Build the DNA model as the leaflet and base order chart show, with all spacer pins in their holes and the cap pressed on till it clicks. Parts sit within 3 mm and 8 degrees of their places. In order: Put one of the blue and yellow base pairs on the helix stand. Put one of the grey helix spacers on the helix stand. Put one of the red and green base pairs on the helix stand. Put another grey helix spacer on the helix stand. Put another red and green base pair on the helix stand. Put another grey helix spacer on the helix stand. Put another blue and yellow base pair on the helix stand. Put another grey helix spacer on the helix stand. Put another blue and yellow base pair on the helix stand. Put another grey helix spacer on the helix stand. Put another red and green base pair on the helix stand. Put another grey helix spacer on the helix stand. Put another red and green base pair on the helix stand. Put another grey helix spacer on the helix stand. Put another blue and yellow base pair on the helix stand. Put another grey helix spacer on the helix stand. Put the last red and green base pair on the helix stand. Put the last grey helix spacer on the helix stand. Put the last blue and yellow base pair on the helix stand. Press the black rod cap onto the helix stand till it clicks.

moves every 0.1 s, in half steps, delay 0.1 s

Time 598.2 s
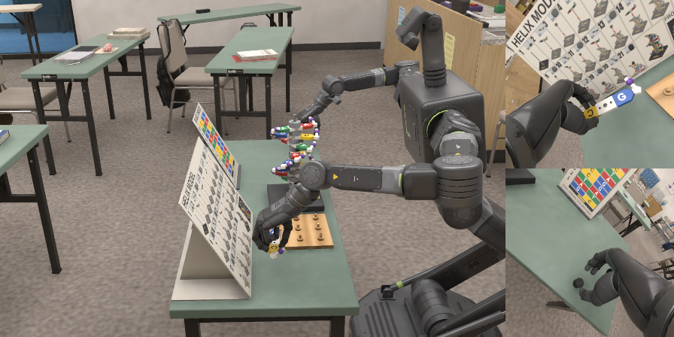C524 R546689743500600500402500480038t515520624i524573625m506573625r490540566l479539559e645634768 L507678539500600500600500497021t515472624i524437626m506436625r490460560l479460554e600621499

L513434593501518499500
L513430593501518501500
L513432593503518500500r500499498l500499498e466462522
L513432593501518499500
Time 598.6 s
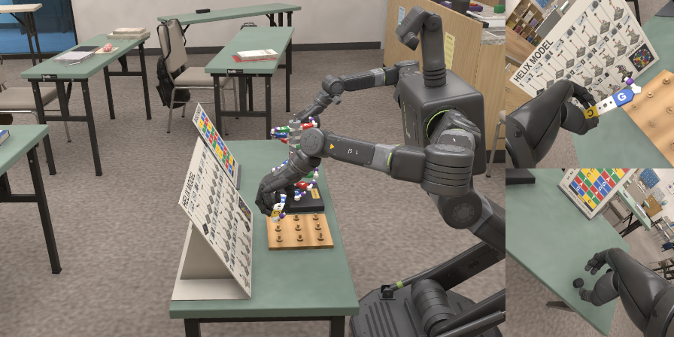C524 R546689743501600500402501480038t515520624i524573625m506573625r490540566l479539559e645634768 L510662561500600501598500482021t515472624i524437626m506436625r490459557l479460552e593613503

L513432593501518499500
L515432595501518499500r499498499l500499500
L515432592501518499500
L515432592503518500500e463454539
